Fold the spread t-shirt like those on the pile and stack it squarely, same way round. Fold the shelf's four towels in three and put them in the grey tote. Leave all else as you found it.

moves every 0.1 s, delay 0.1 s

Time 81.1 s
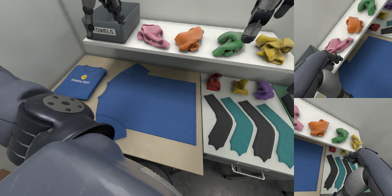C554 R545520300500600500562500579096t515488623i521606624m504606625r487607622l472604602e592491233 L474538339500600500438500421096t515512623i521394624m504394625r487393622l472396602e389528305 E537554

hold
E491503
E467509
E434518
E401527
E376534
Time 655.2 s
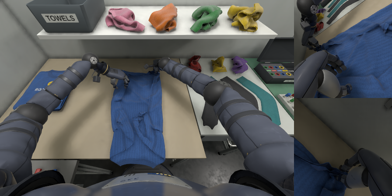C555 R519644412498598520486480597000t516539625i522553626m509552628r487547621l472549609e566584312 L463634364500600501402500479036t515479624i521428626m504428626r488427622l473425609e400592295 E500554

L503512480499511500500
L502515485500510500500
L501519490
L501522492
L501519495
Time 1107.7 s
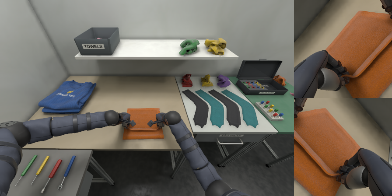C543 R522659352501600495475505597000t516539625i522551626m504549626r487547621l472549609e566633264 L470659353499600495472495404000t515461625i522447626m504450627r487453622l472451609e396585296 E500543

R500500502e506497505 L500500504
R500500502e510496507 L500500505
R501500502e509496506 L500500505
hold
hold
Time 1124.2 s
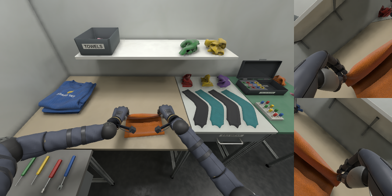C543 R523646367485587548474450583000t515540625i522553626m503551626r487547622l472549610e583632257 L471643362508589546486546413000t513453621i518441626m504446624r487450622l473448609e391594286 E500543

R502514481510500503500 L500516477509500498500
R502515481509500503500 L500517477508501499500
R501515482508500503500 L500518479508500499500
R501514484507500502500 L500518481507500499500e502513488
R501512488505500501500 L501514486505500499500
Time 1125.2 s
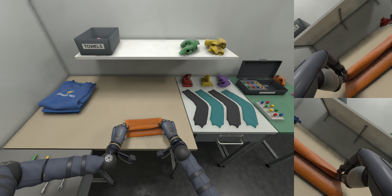C543 R524657352479571567479430568000t515541625i522554627m502551626r487547622l472549610e573638231 L471657344511575565488566426000t513453621i518441626m504445624r487450622l473448609e391607273 E500543

L500499500
hold
R500500499 L500500499
R501500497 L499500498
R501500496 L499500497
hold
L499500499
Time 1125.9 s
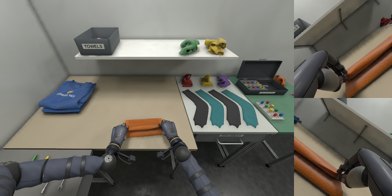C543 R524657351479571567479430568000t515541625i522554627m502551626r487547622l472549610e573638230 L471657344511575565488566426000t513453621i518441626m504445624r487450622l473448609e391607273 E500543

hold
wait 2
Rt504533483i497480491m502492495r500502500l500502500 Lt506479489i502520492m501506497r500498500l500499500
Rt502514493i499494496m501503498r499511501l499509501 Lt504495497i502508496m500498499r500492500l499493501
Rt500492499i499510499m501512500r500519500l499518500 Lt502515502i502495498m500489500r500481501l499488500
Rt499483500i499515499m501517500r499519500l500520500 Lt500522503i499490499m500487500r500485500l500486500
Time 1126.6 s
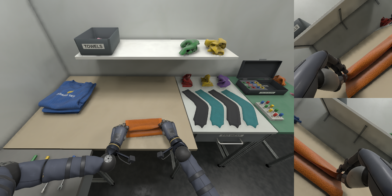C543 R524657351479571567479430568000t516541625i523554627m503552626r487549622l472551610e573638230 L471657344511575565488566426000t515453621i522441626m504444625r487448622l472446609e390607273 E500543

Rt499480500i498515499m501515500r501513500l501514499 Lt500525504i499489500m500487501r501492499
Rt499486501i499510500m501510500r501507499l501507499 Lt500515502i500493501m500494501r500495499l501492500
Rt500496500i499503500m500503500l501503499 Lt500505500l500495500
Ri500499500 Lt500499500m500501500
hold
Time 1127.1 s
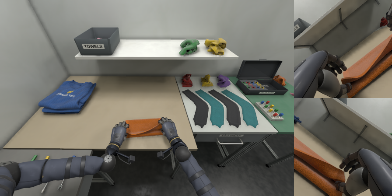C543 R524657351479571567479430568032t515523624i521571625m504570625r488569622l472571609e573638230 L471657344511575565488566426032t515477625i521430626m504430625r488433621l473431610e390606273 E500543

hold
hold
R500498495 L501498496
R500496490 L500496491
R502493484 L499493486499501500500
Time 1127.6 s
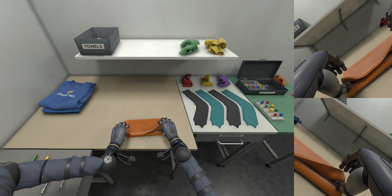C543 R524657350479571567479430568031t515524624i521569625m504570625r488570621l473572609e574638229 L471656342511575565488566426030t515476625i521430626m504431625r487430622l472429609e390607272 E500543

R503490480499500500500 L499490483498502501500
R505486478498500499500 L498487482496504501500
R507484479497500499500 L497486484493507501500
R509485484497500499500 L496486490492509502500e482475499
R510486489497501499500 L496487495493509502500e484474502
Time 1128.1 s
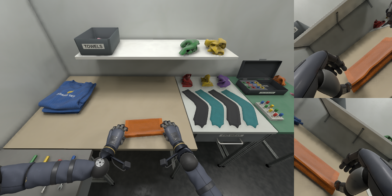C543 R527650339480574565478432570031t515524624i521569625m504570625r488570621l473572609e579636221 L470650334515580558481560422030t515476625i521430626m504431625r487430622l472429609e384602269 E500543

R511485493496501499500 L496488500494509502500
R511485494496500499500 L496489502494510503500
R512485495496500499500 L497489502494510503500
R513486495496501499500 L497489502494510502500
R513486496497501499500e521491506 L497490502494510502500
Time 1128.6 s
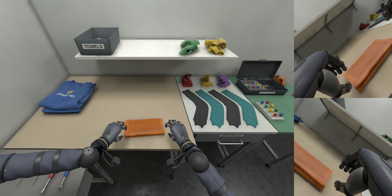C543 R532643335481578560477437574031t515524624i521569625m504570625r488570621l473572609e589632221 L468645333519586546465550421030t515476625i521430626m504431625r487430622l472429609e377589270 E500543

R513487497497500499500e522490508 L497491503495510503500
R513488499497500499500 L498493504495509503500
R513490499497501499500 L498494504495507502500
R510493499497501499500 L499495503497505501500
R506495500 L499497502498504501500
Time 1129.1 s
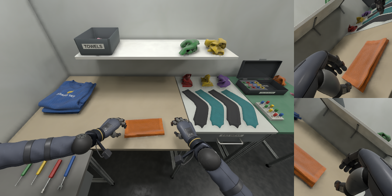C543 R540636334484582555477443579031t515524624i521569625m504570625r488570621l473572609e599627224 L467640335522592533449540424030t515476625i521430626m504431625r487430622l472429609e374579271 E500543

R503497500
R501499500
hold
hold
L501500501499502500500t500508500i500493500m500492500r500492500l500492500
L503500502499504501500t500516500i500484500m500484500r500487500l500483500
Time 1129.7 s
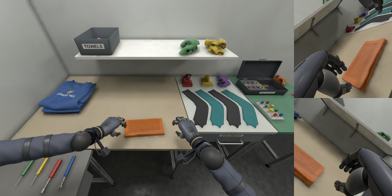C543 R541635334484582554477443579031t515524624i521569625m504570625r488570621l473572609e601626225 L467640335522592532447539425030t515476625i521430626m504431625r487430622l472429609e373577272 E500543

L505500504498506502500t500524500i500477500m500477500r500480501l500481499
L507501505497509503500t500521500i500479500m500481500r500483501l501484497
L508501507497511504500m500487500r500485500l500490496
L510501508497512505500
L511501508496513505500r500495499
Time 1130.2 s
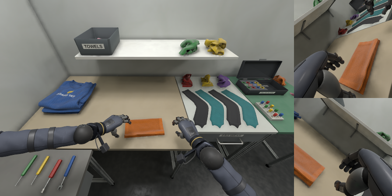C543 R541635334484582554477443579031t515524624i521569625m504570625r488570621l473572609e601626225 L469640337522594526437534430078t515500625i521406626m504407626r487409623l472407608e376572278 E500543

L512502508496513504500
L512503509496513504500
L512504509496513505500
L513503510496512505500
L513504509496512505500
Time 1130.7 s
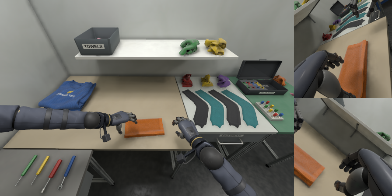C543 R541635334484582554477443579031t515524624i521569625m504570625r488570621l473572609e601626225 L476642341518597513418523448085t515503625i521403626m504403626r487403622l473406607e387557294 E500543

L513504509497513505500
L514504510497513505500
L515506510498512505500e543484521
L516508510499512505500e535496516
L515510510498513506500e532504514
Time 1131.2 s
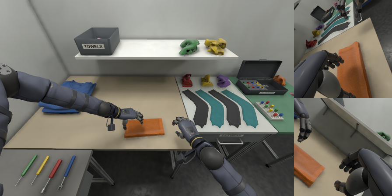C543 R541635334484582554477443579031t515524624i521569625m504570625r488570621l473572609e601626225 L483644346512599505407513465085t515503625i521403626m504403626r487402622l473406607e410541309 E500543

L516511510498513506500e531506512
L516511509499511505500e531507511
L515509508499510504500e526507508
L511507506499507503500e517508505
L506505505500505502500
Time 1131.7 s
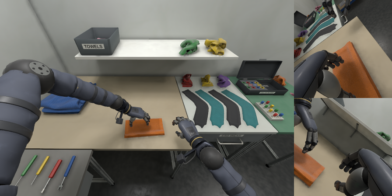C543 R541635334484582554477443579031t515524624i521569625m504570625r488570621l473572609e601626225 L491650350503600500401503487085t515503625i521403626m504403626r487402622l473406607e427544315 E500543

L503502502
hold
hold
L500500500
L500502500
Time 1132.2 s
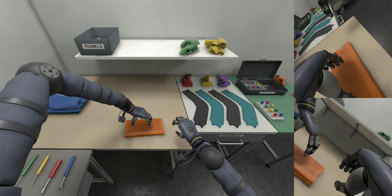C543 R541635334484582554477443579031t515524624i521569625m504570625r488570621l473572609e601626225 L493651352500600500400500494085t515503625i521403626m504403626r487402622l473406607e430546316 E500543

L500510500
L500518500500500499500e494522501
L499519500e491524500
L498516500500500499500
L499511501
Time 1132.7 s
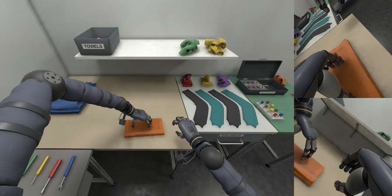C543 R541635334484582554477443579031t515524624i521569625m504570625r488570621l473572609e601626225 L493657352501600500400501493085t515503625i521403626m504403626r487402622l473406607e428553316 E500543

L501508500
Lt500498500r500505500l499500500
L500502499t500493501i499503500m500502500
L499502498500498500500t500488502i499505501m500503500
L498502498500495500500t500490501r500502500l500499500
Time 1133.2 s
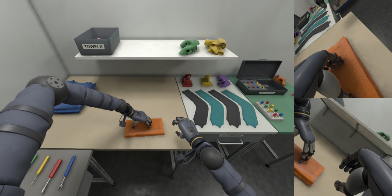C543 R541635334484582554477443579031t515524624i521569625m504570625r488570621l473572609e601626225 L493661352502600500400502493084t515503625i521404626m504404626r487406622l472408608e428556317 E500543

L496502497500493500500t500495500i500502500m500502500r500502500
L496502495500491500500t501499500
L495503494500489500500t501502500r500502500l500501500
L494502494500487500500r500502500
L494502494499487500500t502503499
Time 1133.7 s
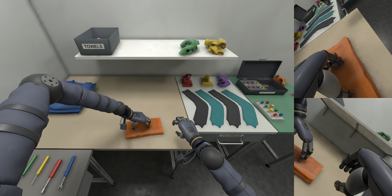C543 R541635334484582554477443579031t515524624i521569625m504570625r488570621l473572609e601626225 L492661351502600501402502480075t514496625i521406626m504406625r487408622l472408608e425554316 E500543

L494502494499487500500i500499500
L495502494500487500500t502503499
L495502494500488500500i500501500r500502500l500501501
L495502494500490500500t501501500i500501500
L495502496500492500500
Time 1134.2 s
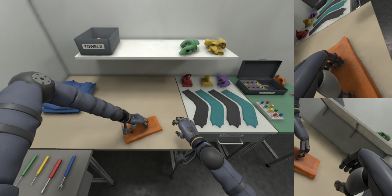C543 R541635334484582554477443579031t515524624i521569625m504570625r488570621l473572609e601626225 L490661348502600501409502458078t514499624i521405626m504406625r487410622l472408608e422552315 E500543

Lm500501500
hold
L499502499
hold
L499502498499499500500
L498502497499496500500
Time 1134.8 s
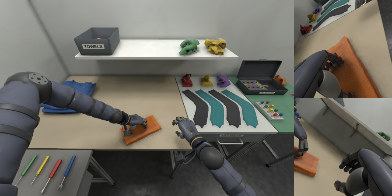C543 R541635334484582554477443579031t515524624i521569625m504570625r488570621l473572609e601626225 L489661347502600501413502452078t514499624i521406626m504406625r487411622l473410609e420552314 E500543

L497502496500493500500
L496502495500490500500
L495502494500488500500
L494502494500486500500
L494502493499485500500
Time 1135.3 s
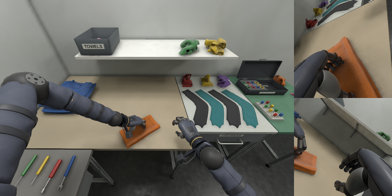C543 R541635334484582554477443579031t515524624i521569625m504570625r488570621l473572609e601626225 L488661346502600501419503442078t514499624i521406626m504406625r487411622l473410609e418552314 E500543

L494502493499485500500e491507497
L494502492500485500500e486511495
L493502492500485500500e485516494
L493502493500485500500e484517493
L494502493499485501500e486519493
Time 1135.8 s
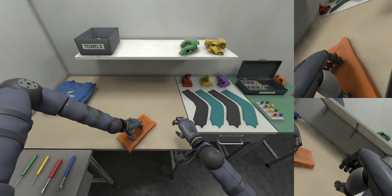C543 R541635334484582554477443579031t515524624i521569625m504570625r488570621l473572609e601626225 L485661342502600502439503421078t514499624i521406626m504406625r487411622l473410609e412556311 E500543

L494502492499485501500e487523492
L494502492500485500500e486523491
L493502493500485500500e489524491
L494502493500485500500e492522492
L494502493500486500500e496516495
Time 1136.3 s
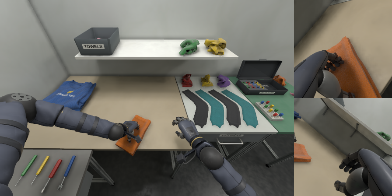C543 R541635334484582554477443579031t515524624i521569625m504570625r488570621l473572609e601626225 L482661339501600502460502408078t514499624i521406626m504406625r487411622l473410609e405567307 E500543

L495502493499487500500
L495502494499488500500
L496502495500490500500
L497502496500492500500
L498502497
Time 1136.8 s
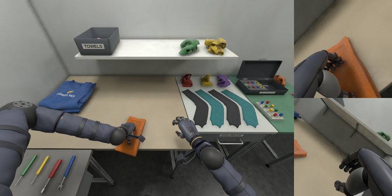C543 R541635334484582554477443579031t515524624i521569625m504570625r488570621l473572609e601626225 L479660336501600502485502401078t514499624i521406626m504406625r487411622l473410609e404573306 E500543

hold
hold
hold
L499502497500497501500
L499502495500495501500
L500502493499494500500
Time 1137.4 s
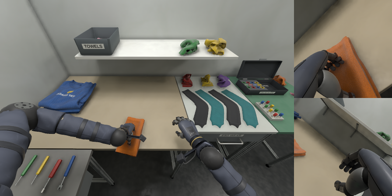C543 R541635334484582554477443579031t515524624i521569625m504570625r488570621l473572609e601626225 L479660336501600502489502401078t515499624i521406626m504406625r487411622l473410609e405574306 E500543

L500502493499494500500
L500502495500496500500
L500501497
L500497498
L500492499
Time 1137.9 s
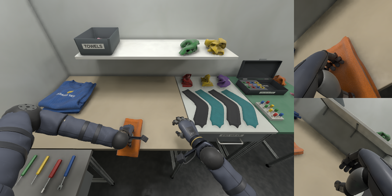C543 R541635334484582554477443579031t515524624i521569625m504570625r488570621l473572609e601626225 L479660334500600502498502400078t514499624i521406626m504406625r487411622l473410609e406576306 E500543

L500485498501500500500e498490501
L500482497503500500500e497489501
L500488497t500504500i500497500m500497500r500491500l500493497
L500496499
hold
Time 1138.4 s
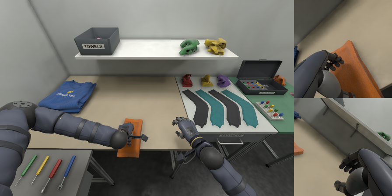C543 R541635334484582554477443579031t515524624i521569625m504570625r488570621l473572609e601626225 L479654333500600505498505400079t515500624i521405626m504406625r487410622l472409608e405572306 E500543

hold
hold
hold
hold
hold
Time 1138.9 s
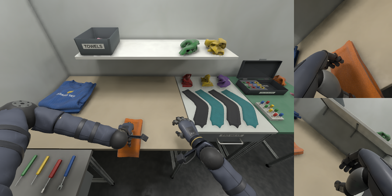C543 R541635334484582554477443579031t515524624i521569625m504570625r488570621l473572609e601626225 L479654333500600505498505400085t515503624i521403626m504404625r487403622l472403606e404572306 E500543

L500498497502500500500t500496500i500503500m500504500r500504500
L500495494505500500500t500489500i500511500m500511500r500512500l500506503
L500492490508501500500t500489500r500511500
L499489487511501500500t500496500i500501500m500501500r500505500l500506503
L499488484513501499500t501485500i500506500m500504500r500502500l500505501
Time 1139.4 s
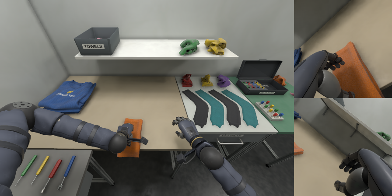C543 R541635334484582554477443579031t515524624i521569625m504570625r488570621l473572609e601626225 L479652331500599512497512401067t515495625i521412626m504412625r487412622l472407608e404573305 E500543

L499489483515501499500t500498500i500501500m500501500l500504501
L499492482515501500500t501486499i500509499m500506499
L499494481515501500500t500505500i500500499m500501500l500501500
L499498481516502499500l500501500e502527491
L499501480516502499500t499508500i500497500l499496499e500533486
